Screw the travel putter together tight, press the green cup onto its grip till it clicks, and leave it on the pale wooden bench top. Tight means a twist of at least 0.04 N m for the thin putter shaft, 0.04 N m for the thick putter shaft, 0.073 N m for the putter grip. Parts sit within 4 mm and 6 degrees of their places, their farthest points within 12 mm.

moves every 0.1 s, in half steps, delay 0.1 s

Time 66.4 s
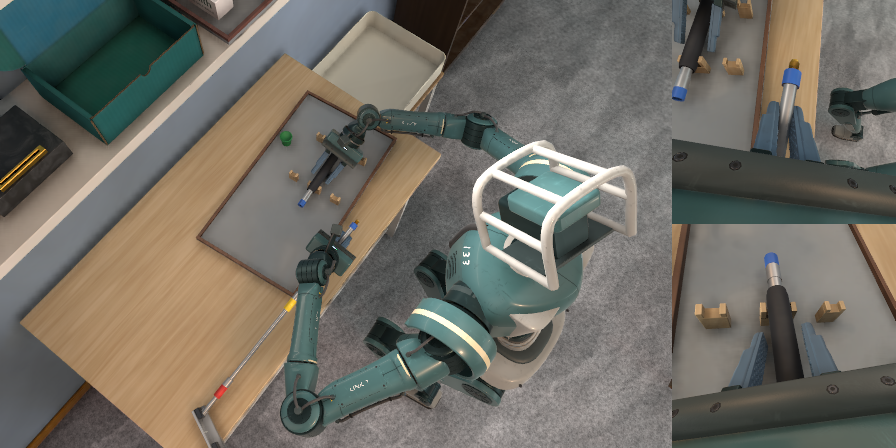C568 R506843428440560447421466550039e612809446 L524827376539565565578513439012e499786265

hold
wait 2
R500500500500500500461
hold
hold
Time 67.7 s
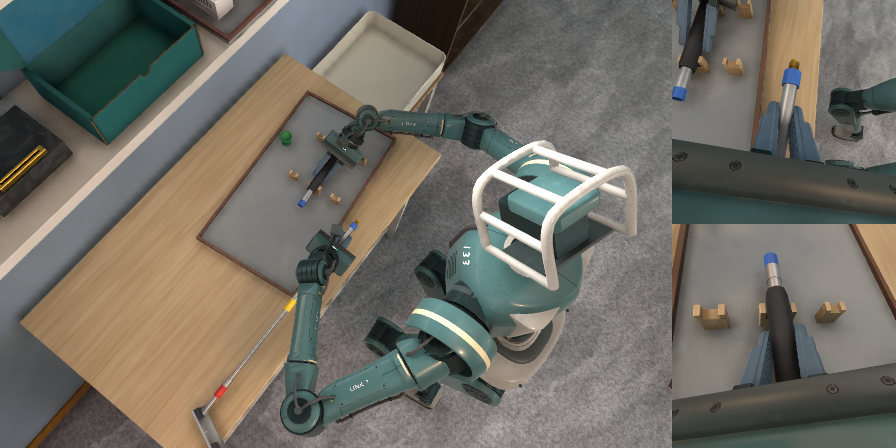C568 R505843428440560447421466550025e612809446 L524827375539565565578513439012e499786265

R504470500
R511460498
R525454495503502499500
R539452492506504499500
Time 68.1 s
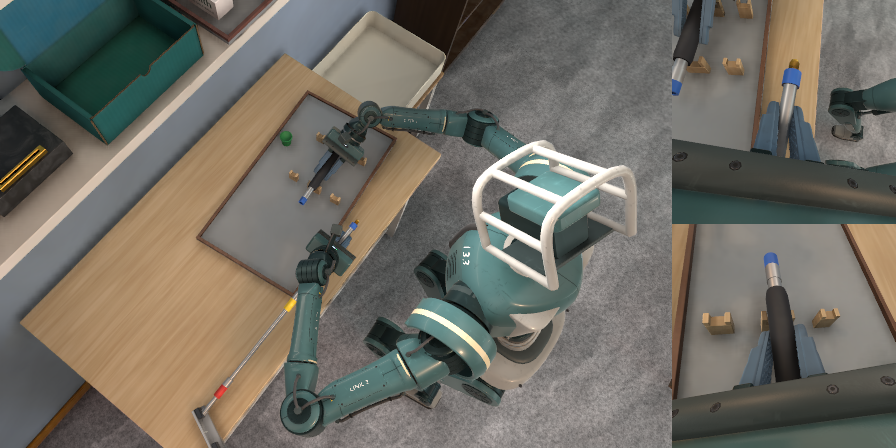C568 R506838428440560447421466550025e613807448 L524827376539565565578513439012e499786265

R554452490508504498500
R564458486508504498500
R569464485507504500500
R572470484506504499500
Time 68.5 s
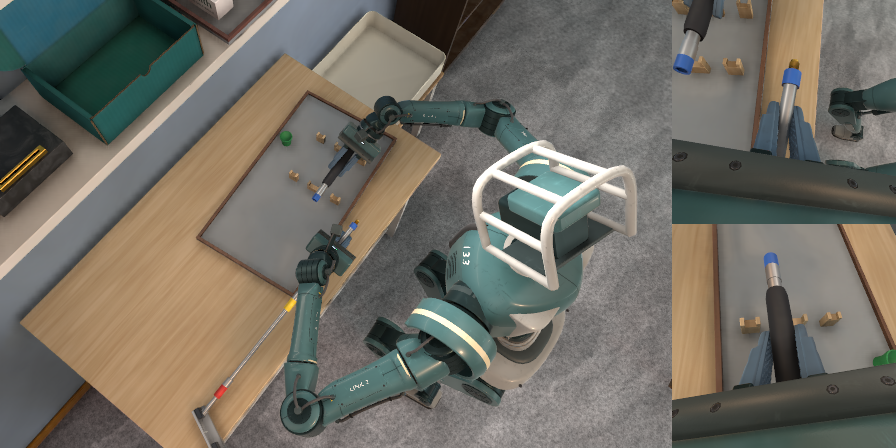C568 R518828425439563453422464551025e625803454 L524827376539565565578513439012e499786265

R576472482507504497500
R575474479508504498500
R574478474508504498500
R568482468508504498500
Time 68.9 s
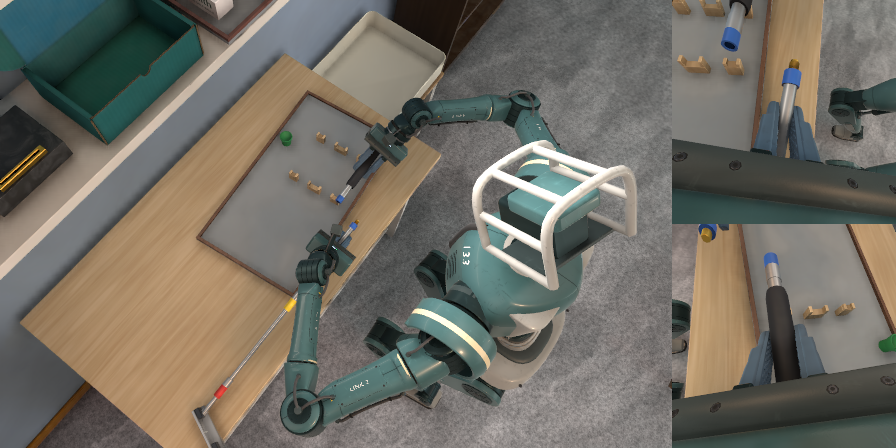C568 R534821421438566459424461552025e640798457 L524827376539565565578513439012e499786265

R557486463508504498500
R542492460508504498500
R523496465
R507500471503500499500
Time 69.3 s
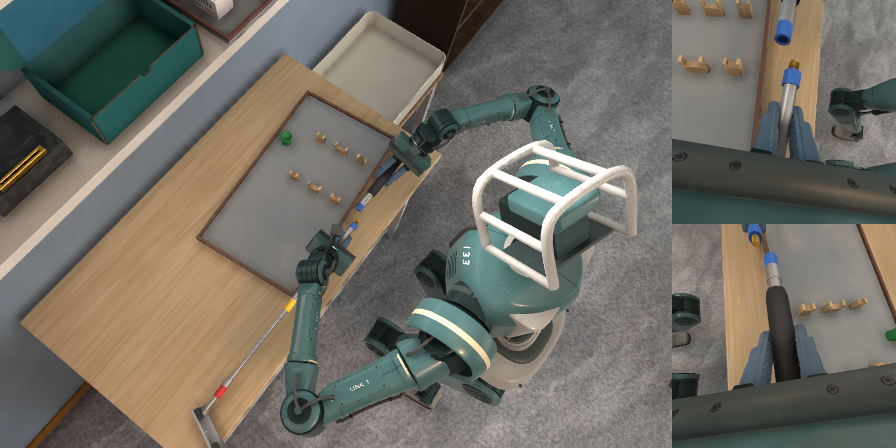C568 R547818413437570465425459552025e649794458 L524827375539565565578513439012e499786265

R499500483
R497500491
hold
hold
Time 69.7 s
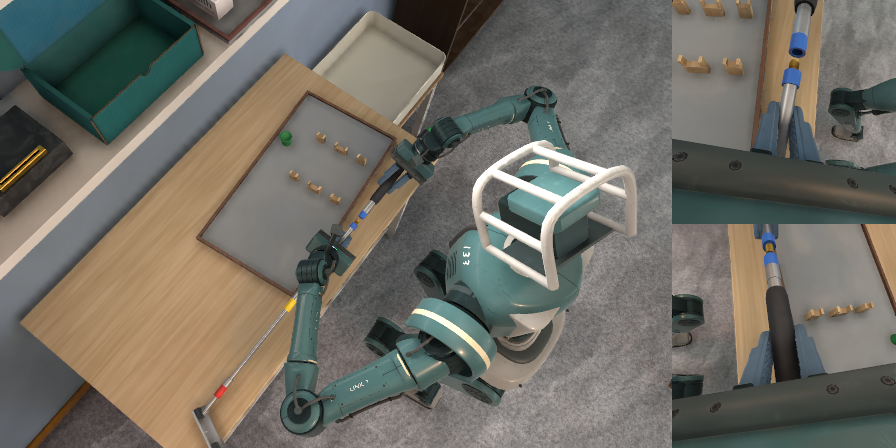C568 R547818408437570466425458552025e648795458 L524827375539565565578513439012e499786265

hold
R497500498501502498500
R494500494
R494500491
R492500490
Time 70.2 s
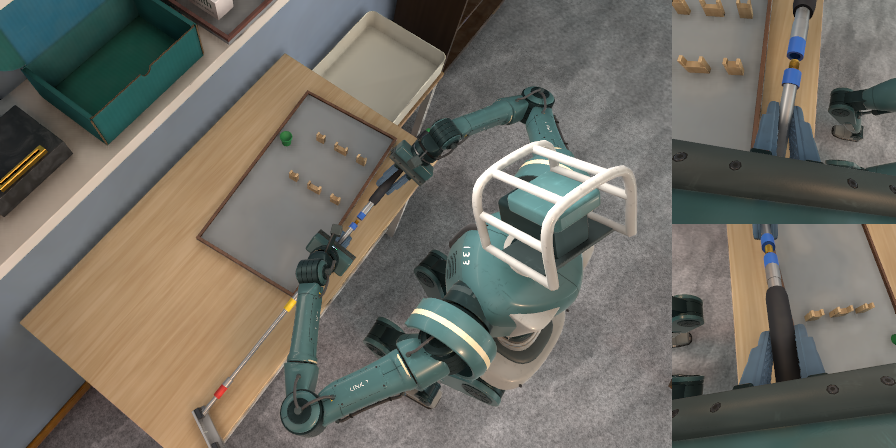C568 R546819408437571467426459552025e646796458 L524827376539565565578513439012e499786265

R490500489
R493502488
R494502491
R496500495
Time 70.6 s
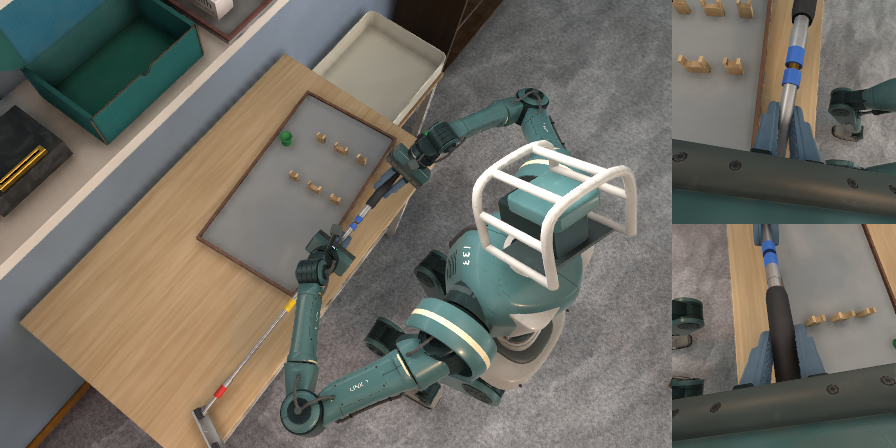C568 R545819405437571467426459552025e643797458 L523827375539565565578513439012e499786265

R498500496
hold
hold
R498500496500500500510
R498500496500500500508
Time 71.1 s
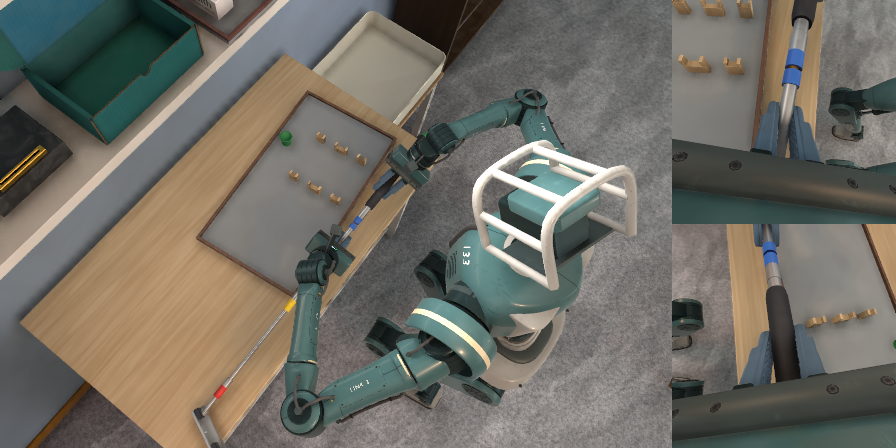C568 R544819405437570467426459552025e642798457 L523827375539565565578513439012e499786264

R500502500
hold
R502500501504502498500
R500498500510506495500
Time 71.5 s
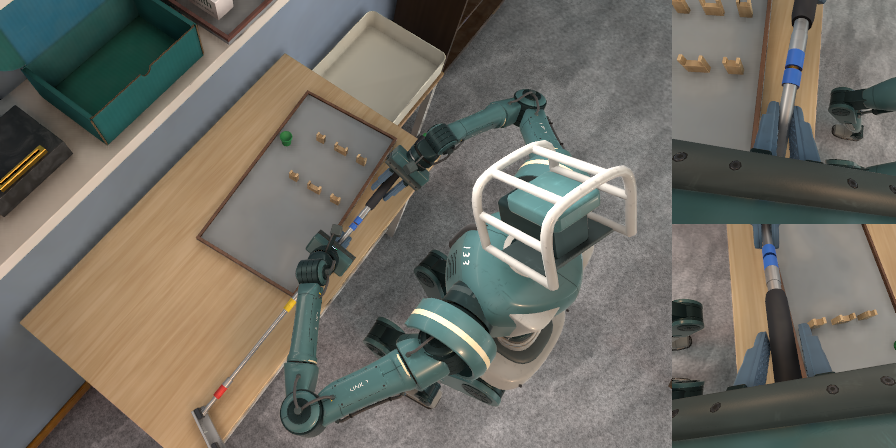C568 R544819404437570467426459552033e642798457 L524827375539566565578513439012e499786265

R500498500516508489500
R500498500521512485500
R500498500522514484500
R500498500524514485500
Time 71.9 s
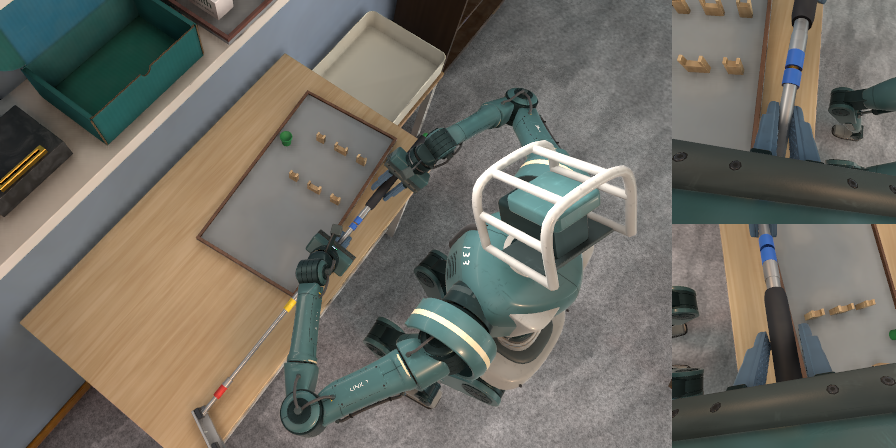C568 R544819404441578479426459552033e634797458 L523827375539566565578513439012e499786265

R501498498525514483500
R503496499525512483500
R502496501521512485500
R502496501518510488500
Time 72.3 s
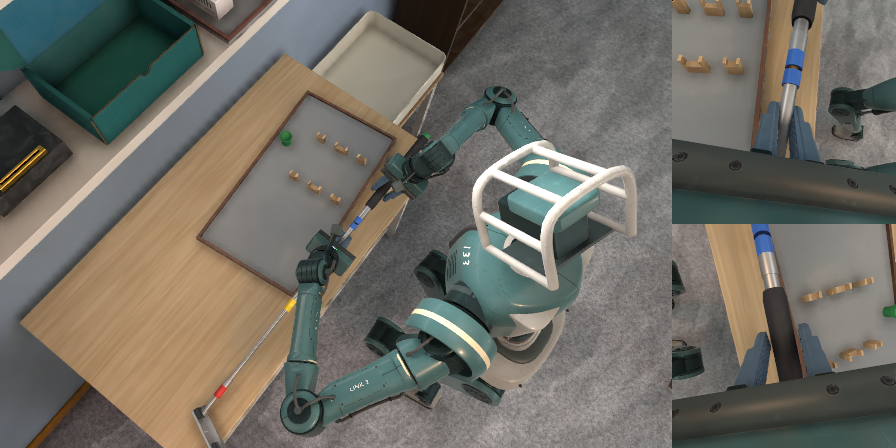C568 R544818404451587500426458552033e619794456 L524827375539566565578513439012e499786265

R504498498513506491500
R509502494
R506514499
R496530509
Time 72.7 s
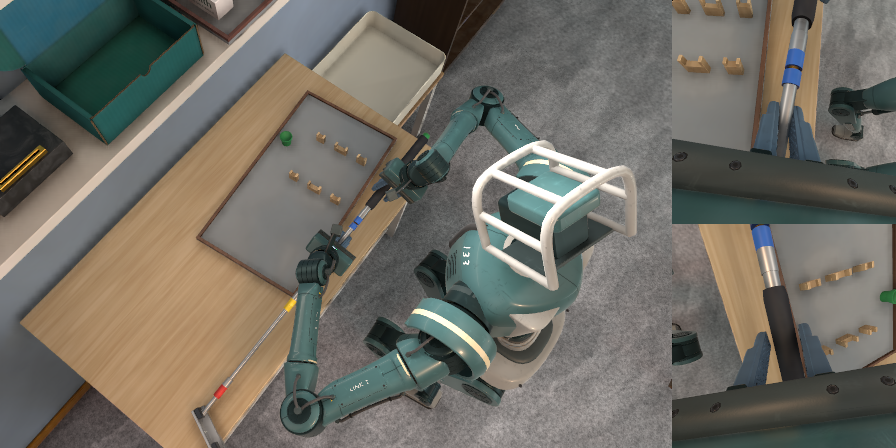C568 R545818404457590511426458552033e611792454 L524827375539566565578513439012e499786265

R490542515
R491544518
R488532519
R482510517
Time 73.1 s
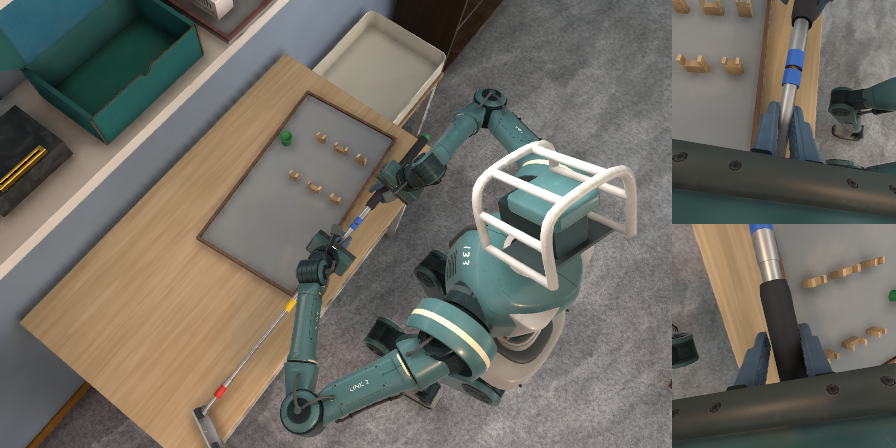C568 R544826407457590510426458552033e615795454 L524827375539566565578513439012e499787265

R486484507
R500466493
R508456484
R511454483
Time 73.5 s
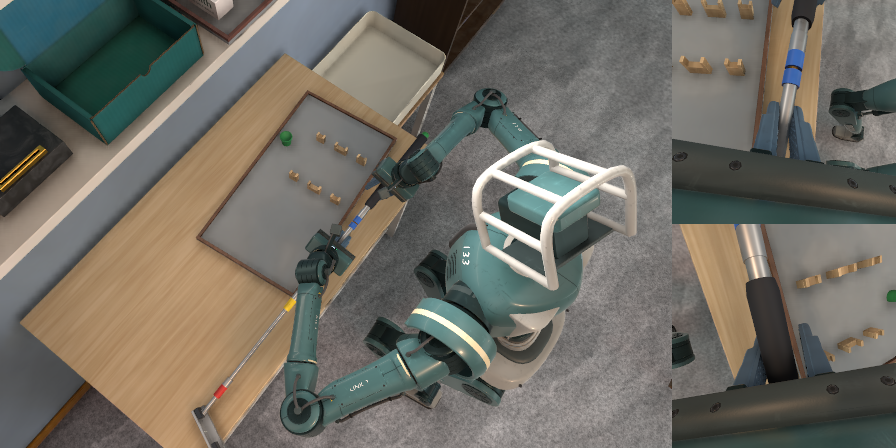C568 R542824408457590510425459552033e614794455 L523827376539565565579513440012e499786265

R513466484
R517488485
R514512493
R501532506
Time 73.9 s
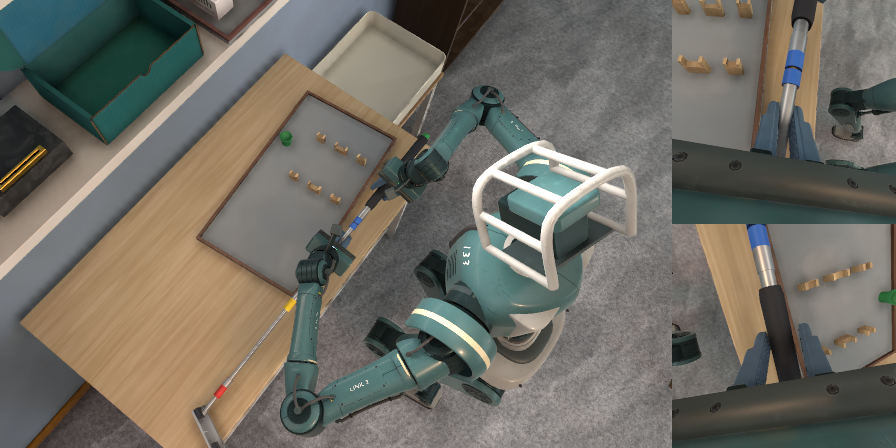C568 R545818404457590510426458552033e611792454 L524827376539566565578513439012e499786265

R490542515
R491544518
R488532519
R482508517
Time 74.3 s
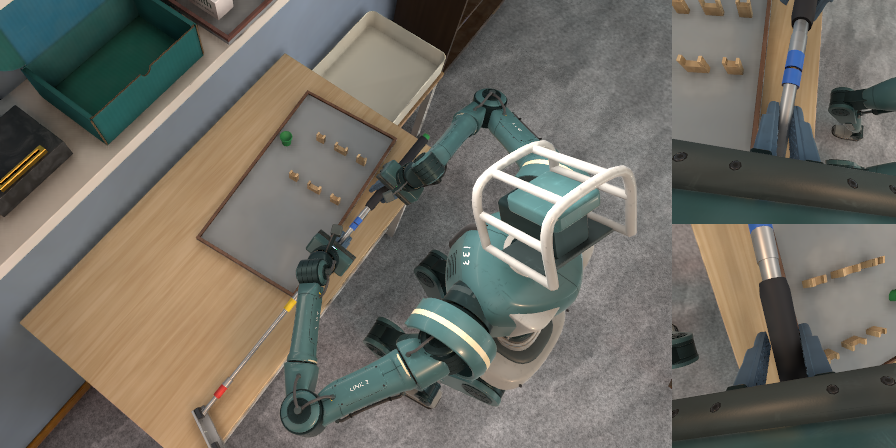C568 R544826407457590510426458552033e615795455 L524827375539566565578513439012e499787265

R486484507
R500468493
R508456484
R510452480
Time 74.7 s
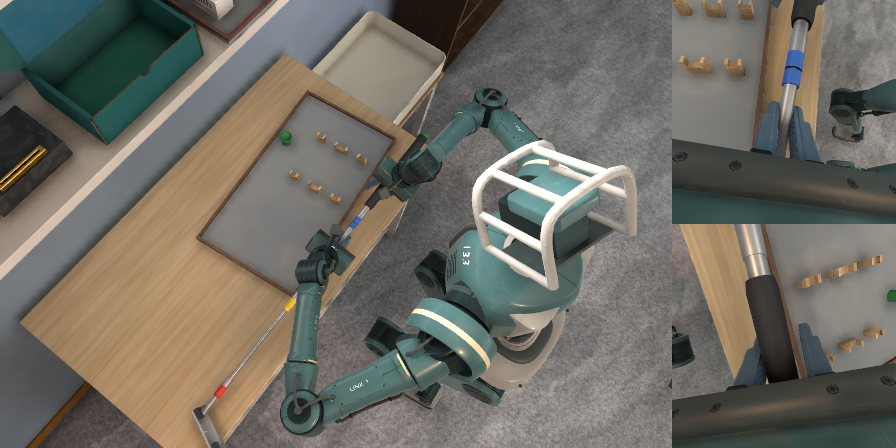C568 R542824408457590510425459552033e614794455 L523827376539565565579513440012e499786265

R513466484
R517490485
R514512493
R501532506
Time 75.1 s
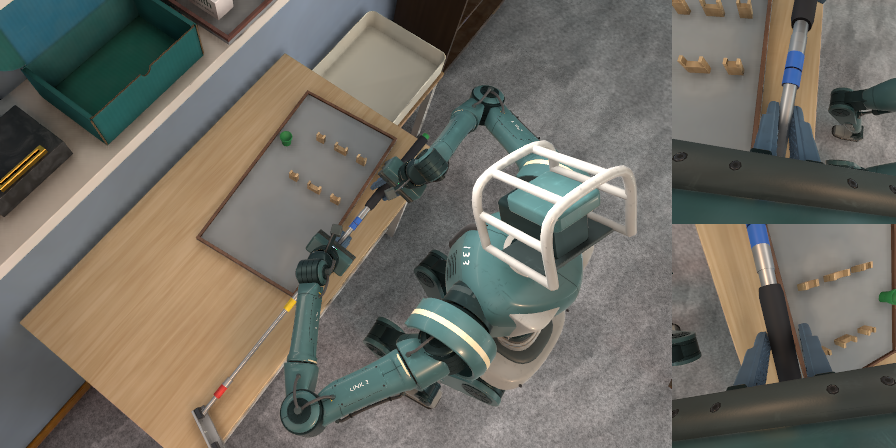C568 R545818404457590510426458552033e612792454 L524827376539565565578513439012e499787265

R492542516
R489544517
R486530517
R482508517
